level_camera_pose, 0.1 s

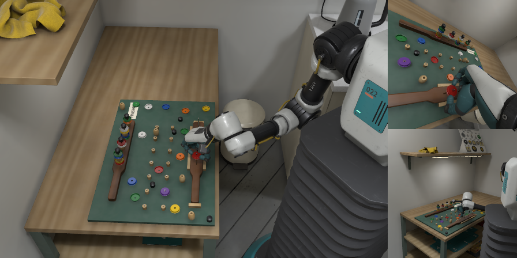R 8 977 838, 1 100 0, -82 1 57, 17, tips 16 21 106, 18 62 109, 6 44 64, -10 42 58, -21 41 52. Base. Camera 1048, 0 71 70, 100 0 0
R502744460501600500418501557017t500500500i500500500m500500500r500500500l500500500 B500500500

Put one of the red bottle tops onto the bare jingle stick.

R502749459501600500418501557014t500501499i500495498r500499500
